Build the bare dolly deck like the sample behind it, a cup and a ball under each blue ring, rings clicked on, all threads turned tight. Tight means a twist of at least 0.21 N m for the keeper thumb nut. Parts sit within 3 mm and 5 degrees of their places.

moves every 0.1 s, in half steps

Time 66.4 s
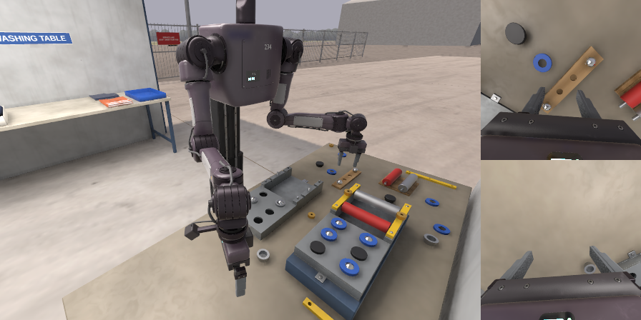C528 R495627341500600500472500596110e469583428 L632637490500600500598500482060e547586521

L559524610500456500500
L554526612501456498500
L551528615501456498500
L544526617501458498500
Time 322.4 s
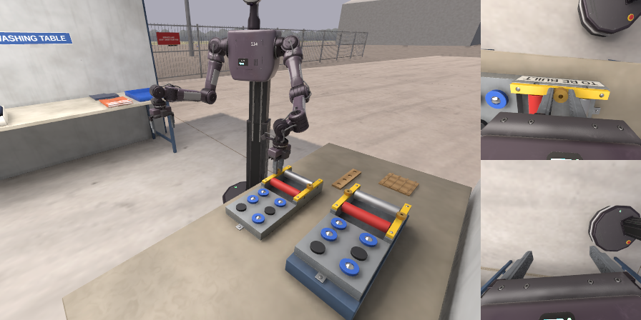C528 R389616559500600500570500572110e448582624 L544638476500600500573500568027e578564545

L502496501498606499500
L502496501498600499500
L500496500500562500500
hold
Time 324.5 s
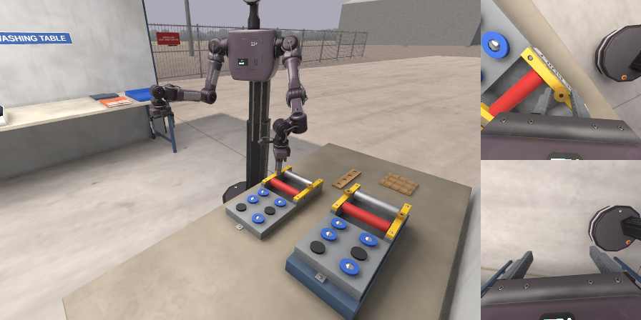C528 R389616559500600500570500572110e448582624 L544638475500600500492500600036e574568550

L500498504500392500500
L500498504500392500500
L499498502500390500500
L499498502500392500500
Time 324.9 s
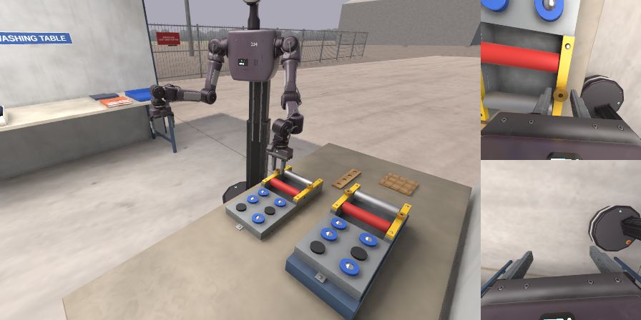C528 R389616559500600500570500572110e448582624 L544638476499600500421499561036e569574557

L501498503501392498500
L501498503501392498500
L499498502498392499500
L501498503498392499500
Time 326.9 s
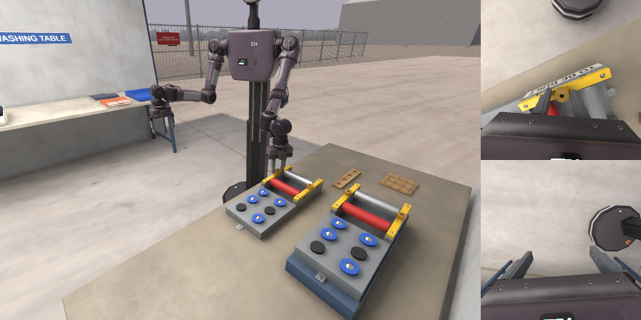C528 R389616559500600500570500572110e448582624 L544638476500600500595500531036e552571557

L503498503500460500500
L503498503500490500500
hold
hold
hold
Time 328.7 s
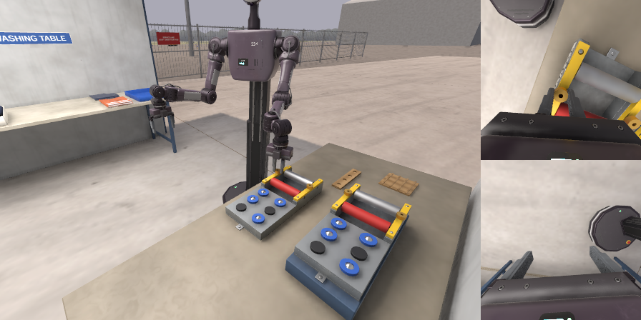C528 R389616559500600500570500572110e448582624 L545638476500600500588500453025e557574561

L499498502499536502500
L499498502499536502500
L499498502500540500500
L499498502500564500500
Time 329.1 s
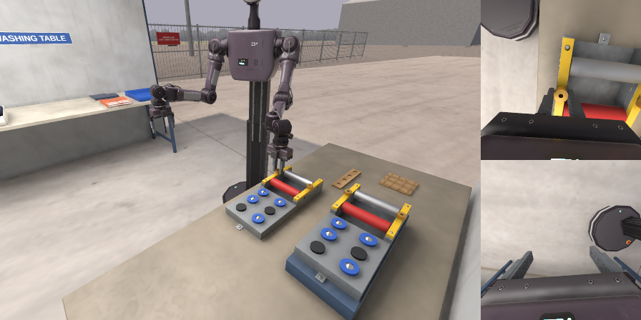C528 R389616559500600500570500572110e448582624 L545638476500600500568500426025e559575562

L499498502499592502500
L499498502499606502500
L499498502500608500500
L499498502500608500500
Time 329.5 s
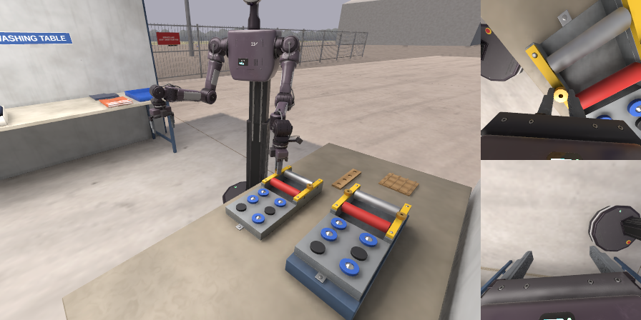C528 R389616559500600500570500572110e448582624 L545638476500600500499500400025e562577564

L499498504500604500500
L499498504500578500500
L499498504500550500500
L499498504500538500500
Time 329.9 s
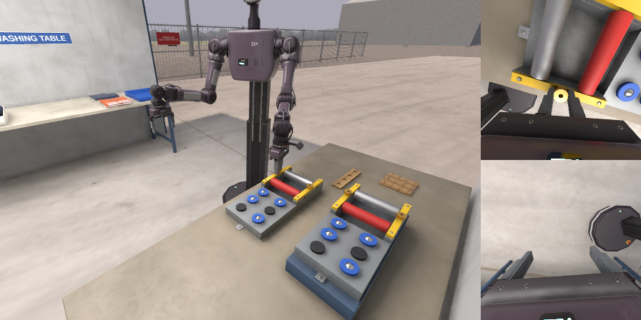C528 R389616559500600500570500572110e448582624 L545638475500600500442500418025e564577565

L499498504500536500500
L499498504500534500500
L499498504500540500500
L499498504500566500500
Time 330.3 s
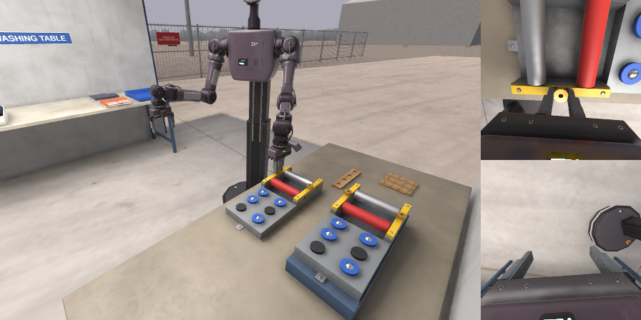C528 R389616559500600500570500572110e448582624 L545638475500600500424500435025e565577564

L499498504500588500500
L500498504500574500500e507492481
L500498504500550500500
L500498504500538500500
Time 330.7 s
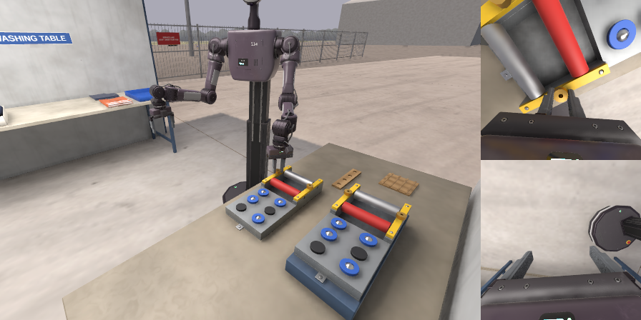C528 R389616559500600500570500572110e448582624 L544638475500600500401500484025e566577563

L500498504500536500500
L500498504500536500500
L500498504500540500500
L500498504500568500500
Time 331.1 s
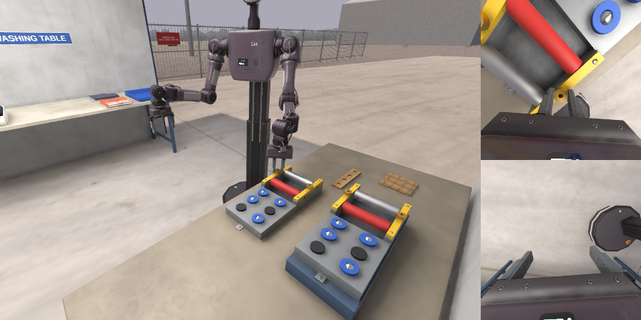C528 R389616559500600500570500572110e448582624 L544638475500600500401500515025e567576561

L501498503500490500500
hold
hold
hold
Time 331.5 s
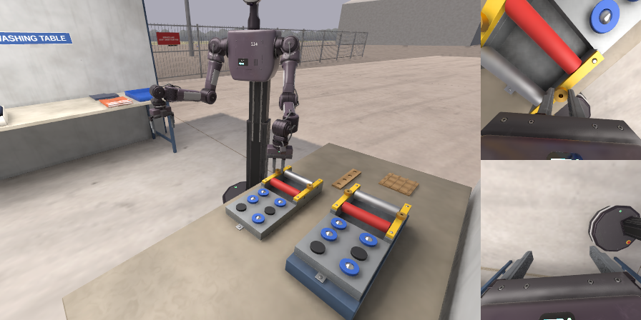C528 R389616559500600500570500572110e448582624 L544638475500600500401500513025e567576561

hold
L501498503500510500500
L501498503500522500500
L501498503500520500500
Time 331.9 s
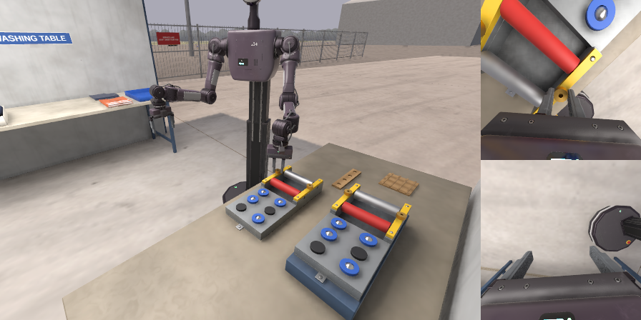C528 R389616559500600500570500572110e448582624 L544638476500600500402500520025e567576561

hold
hold
hold
hold
L501498503500504500511
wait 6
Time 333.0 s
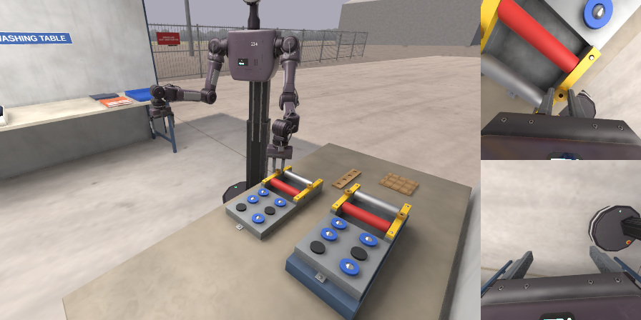C528 R389616559500600500570500572110e448582624 L544638476500600500403500522025e567576561

hold
hold
hold
L501496503500478500500
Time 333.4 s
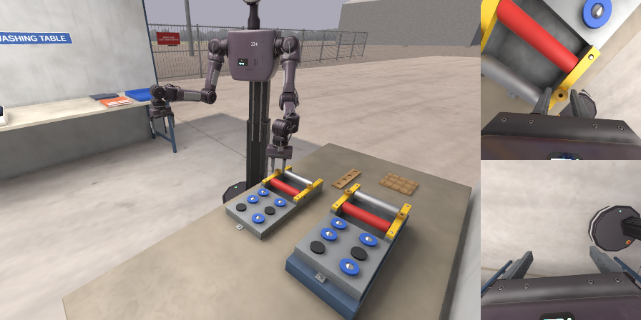C528 R389616559500600500570500572110e448582624 L544638476500600500403500523036e567576561

L501496503500436500500
L500496504500408500500
L500496504500400500500
L499498502500400500500
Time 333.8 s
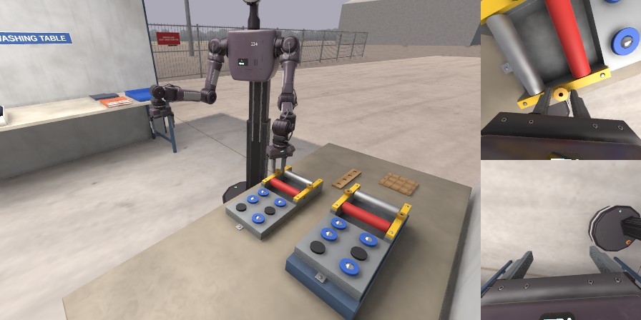C528 R389616559500600500570500572110e448582624 L544638476500600500404500473036e565577564

L501500503500400500500
L501492503498422499500
L501478503498464499500
L503456510500488500500
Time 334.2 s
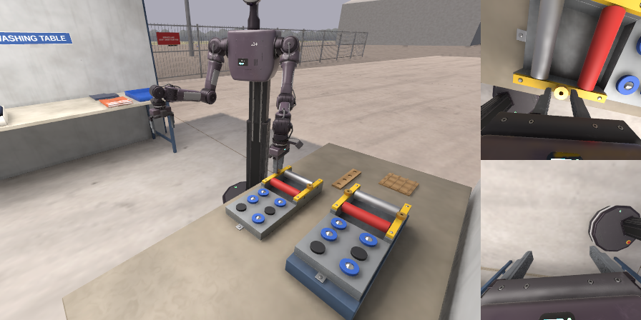C528 R389616559500600500570500572110e448582624 L544636476500600500439500421036e564578565

L504434521500490500500
L508424533500484500500
L511428543500478500500
L510444540500480500500
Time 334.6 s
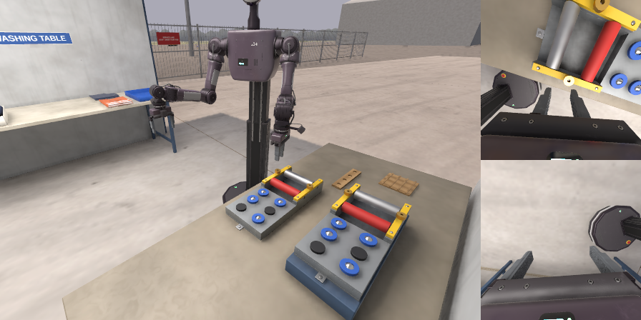C528 R389616559500600500570500572110e448582624 L546621482500600499449500414036e566580570

L508464529502486501500
L505482515502492501500
hold
L501500503
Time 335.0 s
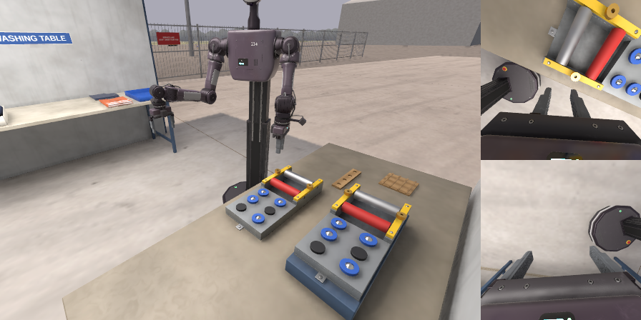C528 R389616559500600500570500572110e448582624 L546616486500600500456500410036e567581572

hold
hold
hold
hold
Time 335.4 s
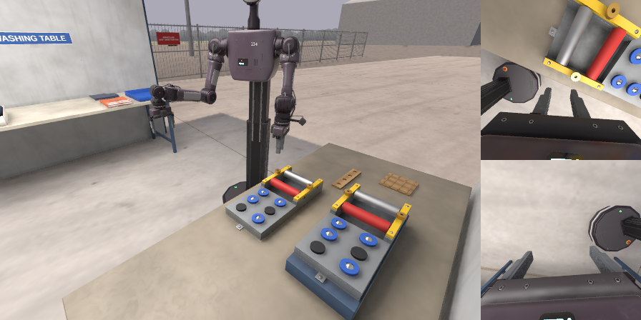C528 R389616559500600500570500572110e448582624 L546616486500600500455500410036e567581572

hold
hold
hold
hold
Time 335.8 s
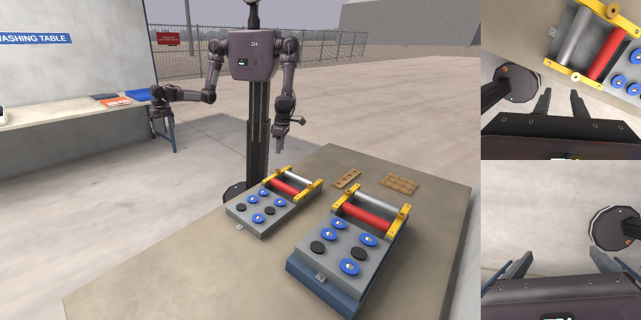C528 R389616559500600500570500572110e448582624 L546616486500600500455500410036e567581572

done
